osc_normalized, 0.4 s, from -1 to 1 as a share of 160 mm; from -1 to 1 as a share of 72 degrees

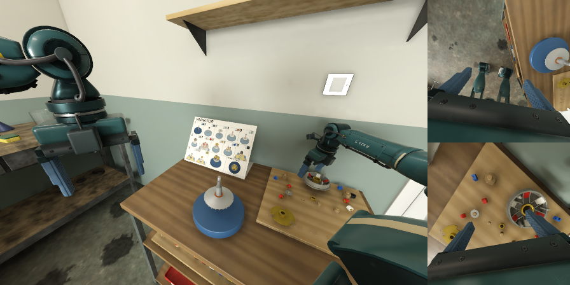R 348 -682 128, 19 -1 -98, -10 -99 -1, 109. L 416 24 332, 0 0 -100, 0 -100 0, 110. Base. Head -30 25. Camera 109 -46 516, 78 -45 -42, -50 -87 0

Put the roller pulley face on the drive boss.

[-0.075, -0.409, -0.072, -0.004, 0.019, 0.011, -0.99, 0.000, 0.000, 0.000, 0.000, 0.000, 0.000, -1.00, 0.000, 0.000, 0.000, 0.000, 0.000]
